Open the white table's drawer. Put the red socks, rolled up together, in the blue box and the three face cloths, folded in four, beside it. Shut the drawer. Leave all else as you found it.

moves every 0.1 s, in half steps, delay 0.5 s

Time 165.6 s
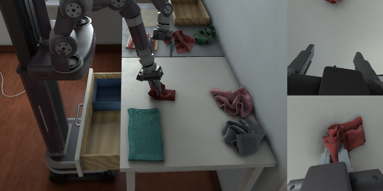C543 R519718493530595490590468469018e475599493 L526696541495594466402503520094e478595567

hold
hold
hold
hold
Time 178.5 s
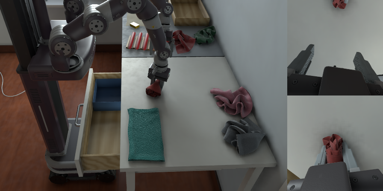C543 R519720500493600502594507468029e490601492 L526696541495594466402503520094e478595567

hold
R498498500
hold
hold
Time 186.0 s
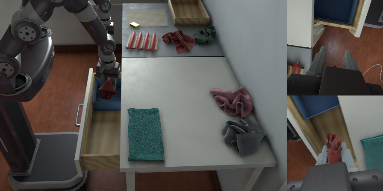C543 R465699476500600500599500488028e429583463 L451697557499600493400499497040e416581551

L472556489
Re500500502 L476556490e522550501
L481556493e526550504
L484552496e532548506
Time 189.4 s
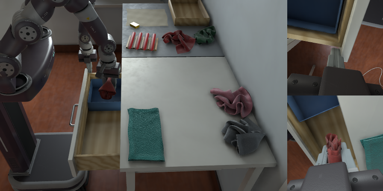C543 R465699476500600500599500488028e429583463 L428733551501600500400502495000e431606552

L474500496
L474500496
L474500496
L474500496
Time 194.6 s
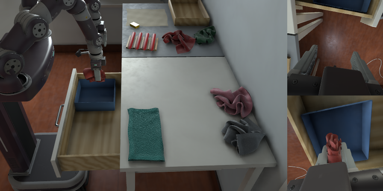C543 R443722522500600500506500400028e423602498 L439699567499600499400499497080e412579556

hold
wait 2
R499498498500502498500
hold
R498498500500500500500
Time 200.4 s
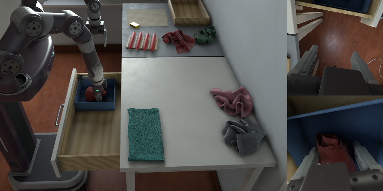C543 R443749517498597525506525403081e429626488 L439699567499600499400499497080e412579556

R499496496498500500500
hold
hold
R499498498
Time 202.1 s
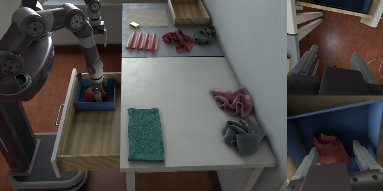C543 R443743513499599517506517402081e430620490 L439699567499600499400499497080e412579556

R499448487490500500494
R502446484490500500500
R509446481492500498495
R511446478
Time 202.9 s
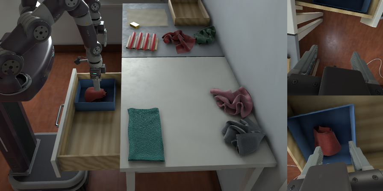C543 R445721509500600502505502400058e427597490 L439699567499600499400499497080e412579556

R501492494
hold
hold
hold
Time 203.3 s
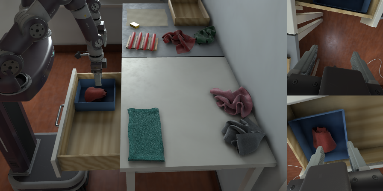C543 R447712505500600500505500400055e426591485 L439699567499600499400499497080e412579556

R501498496
R511494488
R524488479500500500497
R537482468
R549480458498500500500
R555480451
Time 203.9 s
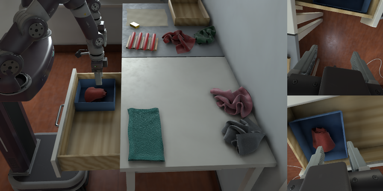C543 R448710504500600500505500400055e425590484 L439699567499600499400499497080e412579556

R560480448498500500496
R562482449496500499500
R564486449
R564492447
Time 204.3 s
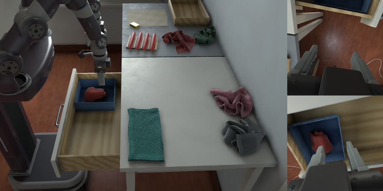C543 R453708500500600500505500400052e427589480 L439699567499600499400499497080e412579556

R562496447498500500497
R562498447496500499500
R564500447
R564504449497500497500
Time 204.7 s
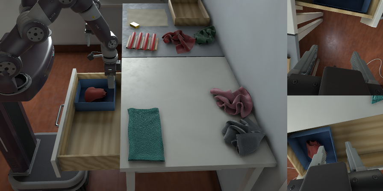C543 R467704489500600498505498400048e432589472 L439699567499600499400499497080e412578556

R564508449497500497500
R559510452496500499500
R554510455496500499497
R543510465
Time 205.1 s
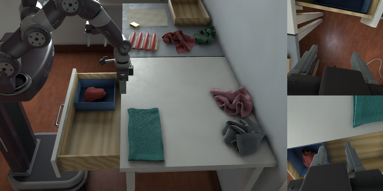C543 R481703478499600497505497400045e438593465 L439699567499600499400499497080e412578556

R531508474
R517504488
hold
R498498500
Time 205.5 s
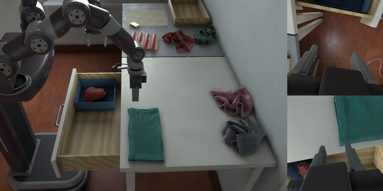C543 R495705467499600494505494400045e445600459 L439699567499600499400499497080e412578556

hold
hold
hold
R499504496
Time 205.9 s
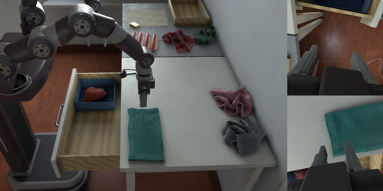C543 R503707462500600493505493400042e449606456 L439699567499600499400499497080e412578556

R499510494
R502518492502500499500
R502524490
R502526490
R500526492502500500500
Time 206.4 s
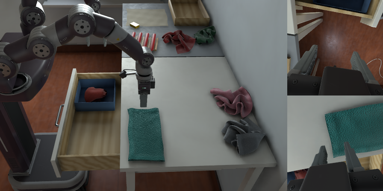C543 R503707462500600493505493400042e449606456 L439699567499600499400499497080e412578556

R499526496
R499526498502498499500
R499520498
R499514498
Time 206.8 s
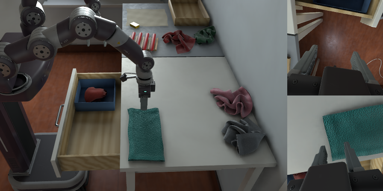C543 R503711460500600494505494400042e450609455 L439699567499600499400499497080e412578556

hold
R498500500500502500497
hold
R498498500500500500490
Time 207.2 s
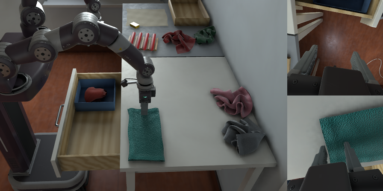C543 R503718459500600496506496400042e452614454 L439699567499600499400499497080e412578556

hold
R498498500500500500509
hold
hold
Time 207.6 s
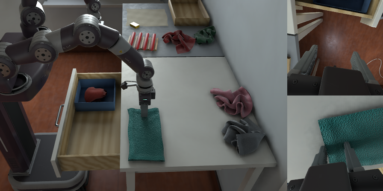C543 R503719459500600496505496400041e452614454 L439699567499600499400499497080e412578556

hold
R499500498
R499502496
R499504496
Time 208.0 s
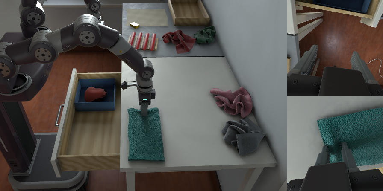C543 R503719459500600496505496400032e452614454 L439699567499600499400499497080e412578556

R499506496
hold
hold
R496504499
hold
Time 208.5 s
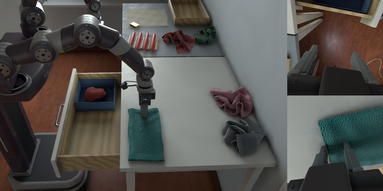C543 R503719459500600496505496400040e453615454 L439699567499600499400499497080e412578556

R497504497500500500493
R498504493
R498504491500500500493
R498504491
R498504491502500500495
R498504491
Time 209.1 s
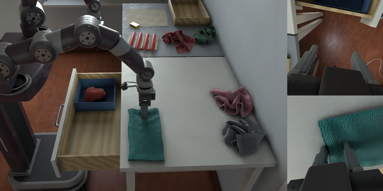C543 R504720458500600495505495400040e453615454 L439699567499600499400499497080e412578556

R496504491500500500493
R496504491
R496504491500500500493
R496504489500500500493
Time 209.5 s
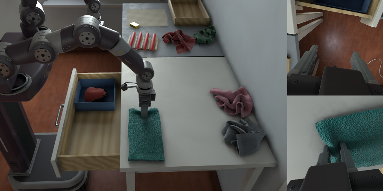C543 R504720457501600495505495400026e453615453 L439699567499600499400499497080e412578556

R496504489500500502494
R498504493500500502494
R497504497500500500495
hold
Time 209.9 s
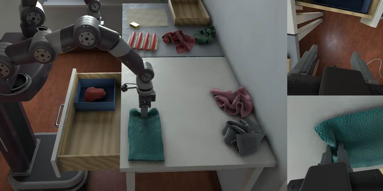C543 R504720456501600495505495400015e453615452 L439699567499600499400499497080e412579556

hold
hold
hold
R497492497
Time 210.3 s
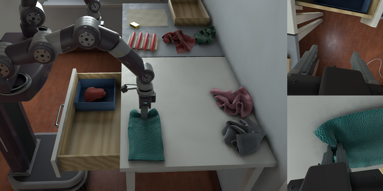C543 R504720454501600495505495400011e453615451 L439699567499600499400499497080e412578556

R497482495502500500500
R496470491504498501500
R495456488503498503500
R495450485504500501500
R496452481
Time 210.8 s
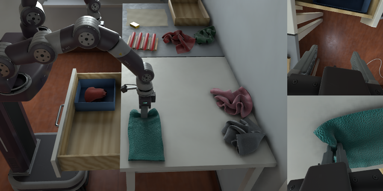C543 R504720454501600495505495400011e453614451 L439699567499600499400499497080e412578556

R499454479504500501500
R499454477
R498454475502500500500
R496456472502500500500
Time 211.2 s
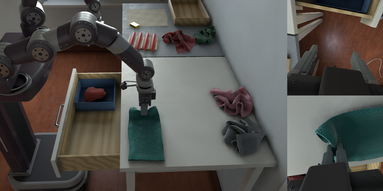C543 R503712452500600497506497400010e451610450 L439699567499600499400499497080e412578556

R496458472502500500500
R497458470
R499458469
R497462468
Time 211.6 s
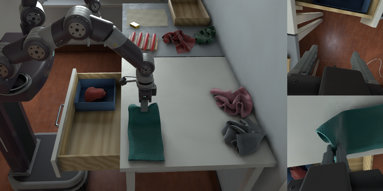C543 R503702448500600499506499400010e448603446 L439699567499600499400499497080e412578556

R498468475
R498478483
R498488491
hold
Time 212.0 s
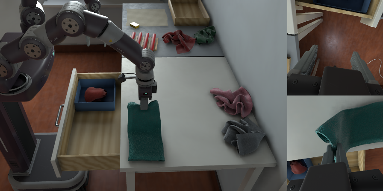C543 R503693441500600500506501400011e445598442 L439699567499600499400499497080e412578556

hold
R498500500
hold
hold
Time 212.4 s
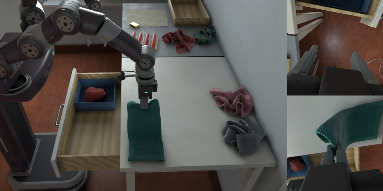C543 R503688436500600500506500400011e443595440 L439699567499600499400499497080e412578556

hold
hold
R496500501
hold
R498498500
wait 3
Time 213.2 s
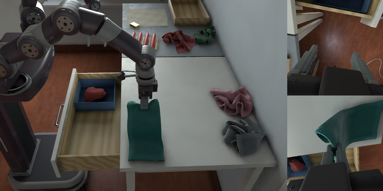C543 R503688436500600500506500400011e443595440 L439699567499600499400499497080e412578556

R492490490
R486480480
R480470473
R473464467
R467460465
R462460470
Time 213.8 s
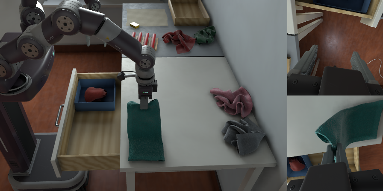C543 R503688436500600500506500400011e443595440 L439699567499600499400499497080e412578556

R457462482500502500500
R453462491
R448462494
R443462497
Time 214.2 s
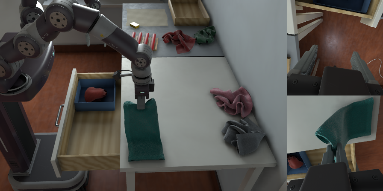C543 R499682431500600500506500400011e439590437 L439699567499600499400499497080e412578556

R443464499
R441468498
R441476498
R442484503
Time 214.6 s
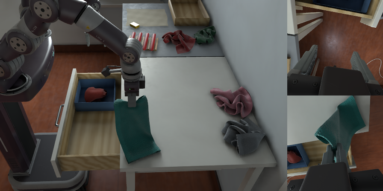C543 R491674426501600500505500400010e431581435 L439699567499600499400499497080e412578556

R441488513
R441490525
R442490537
R444492544
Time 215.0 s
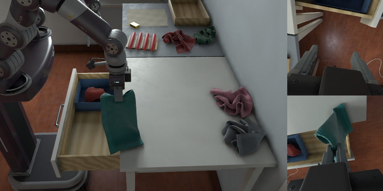C543 R478667425501600500505500400010e419573436 L439699567499600499400499497080e412578556

R448496545
R453500542
R460510538
R463526534
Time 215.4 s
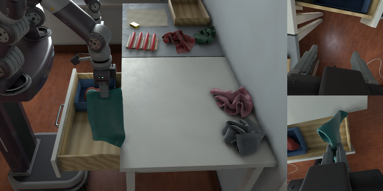C543 R466664428501600500505500400010e409567438 L439699567499600499400499497080e412579556

R468544531
R473556528
R482558522
R492558517
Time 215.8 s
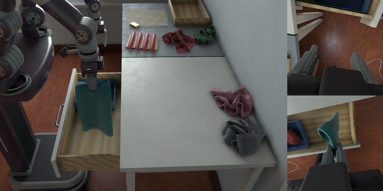C543 R454663438500600500505500400010e398563443 L439699567499600499400499497080e412579556

R496554509
R497550505
R498540501
R498530501
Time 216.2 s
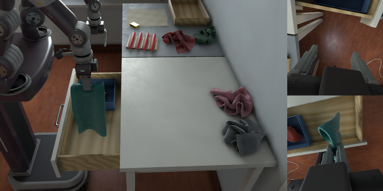C543 R447674445500600500505500400010e403564444 L439699567499600499400499497080e412579556

R498514500
R498504500
hold
hold
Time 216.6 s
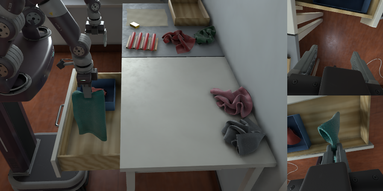C543 R447685447500600501505501400010e411568445 L439699567499600499400499497080e412579556

hold
hold
hold
hold
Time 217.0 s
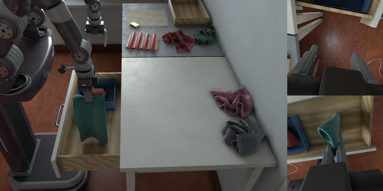C543 R447689447500600501505501400011e415570445 L439699567499600499400499497080e412579556

hold
hold
hold
hold
